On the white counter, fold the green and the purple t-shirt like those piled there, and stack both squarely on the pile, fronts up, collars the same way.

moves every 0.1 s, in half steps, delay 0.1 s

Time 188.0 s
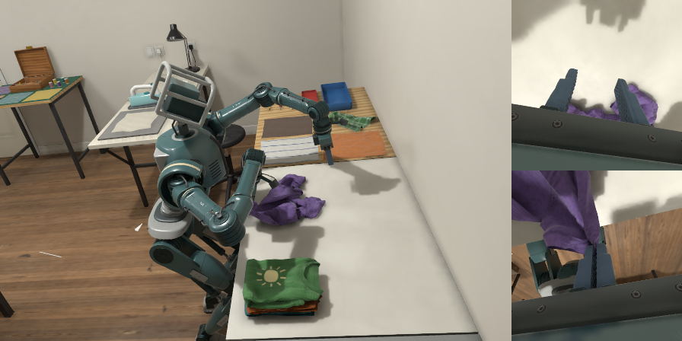C530 R456717545469595502495500400004e452677474 L542705596514599499495500400051e486650655

hold
hold
L498504495499494502500
L494508489499488502500
L491512484497482503500
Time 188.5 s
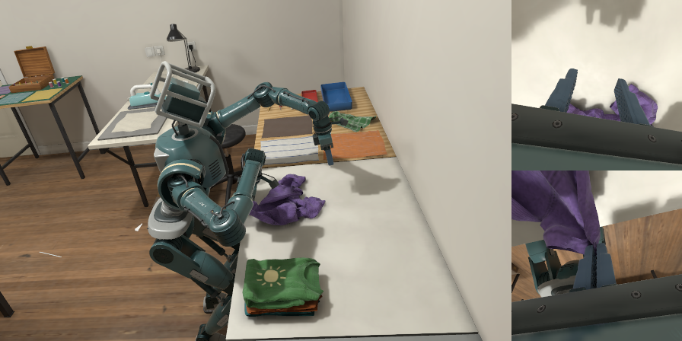C530 R456717545469595501495500400004e452677474 L541706596513599499498500400051e486651654

L490516481497478503500
L489518478497474503500
L487518478497472503500
L486520475496470505500
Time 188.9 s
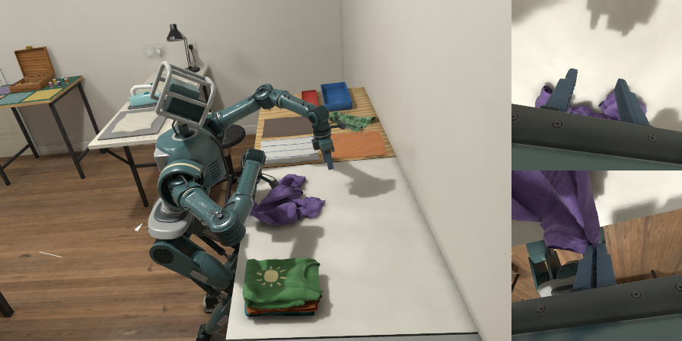C530 R456717545469595501495500400004e452677474 L539709592512599499515498401051e486652651

L485522473496468505500e501502477
L485522473498464506500
L483522472499464504497
L483524472496464505500
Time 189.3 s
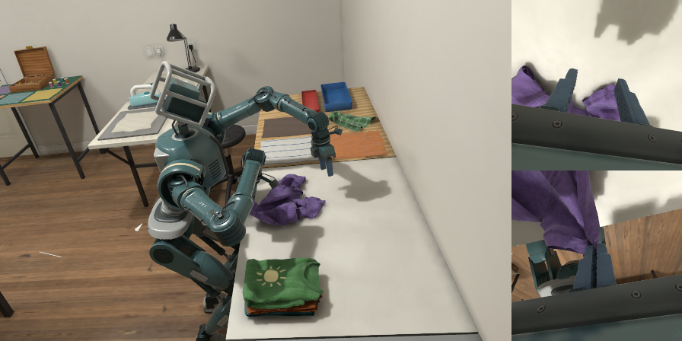C530 R456717545469595501495500400004e452677474 L536714586508600500539497408051e486653646

L484524470496464505500
L486522471498464506500
L484522470499466504500e498506471
L485522473499466504500e498504473
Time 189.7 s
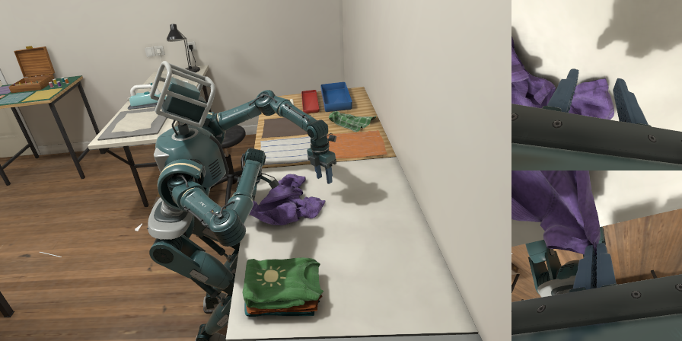C530 R456717545469595501495500400004e452677474 L532719580505600500562497422048e487655640

L485522473499468504500
L486520475499470504500
L487520478499472504500
L488516480500474504500
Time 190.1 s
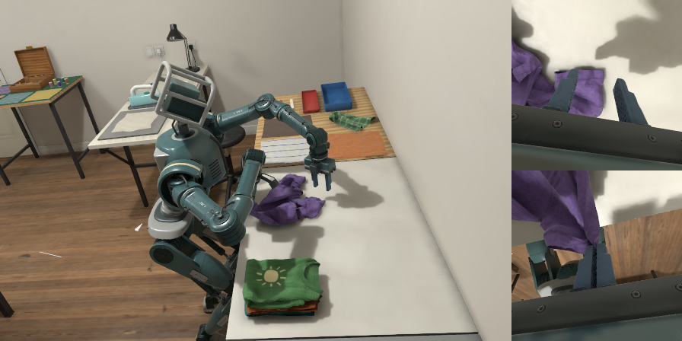C530 R456717545469595501495500400004e452677474 L529723574502600500579498438048e486658636

L490514483501478503500
L493512486499482502500
L494510489499486502500
hold
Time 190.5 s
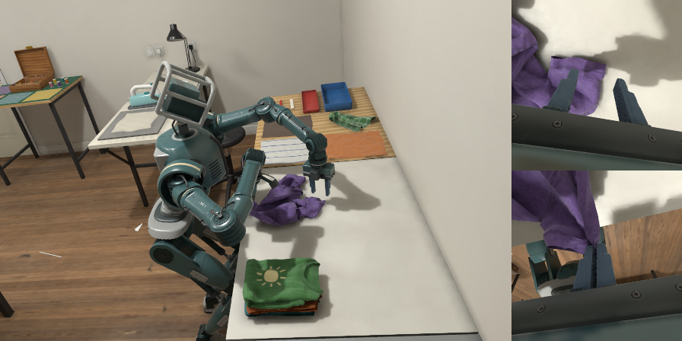C530 R456717545469595501495500400004e452677474 L527726571500600500587500451048e486659633

L499500497
hold
hold
L500508500501500503500
L501518498503500503500
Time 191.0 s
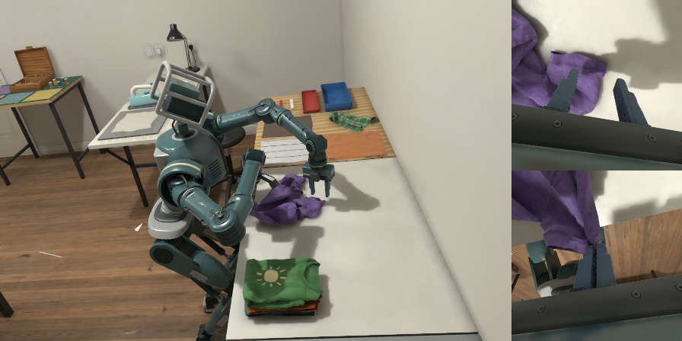C530 R456717545469595501495500400004e452677474 L527726570500600500588500453048e486660632

L501526498504500506500
L503530499503500508500e499522476
L503532499503500508500
L501530498504500506500
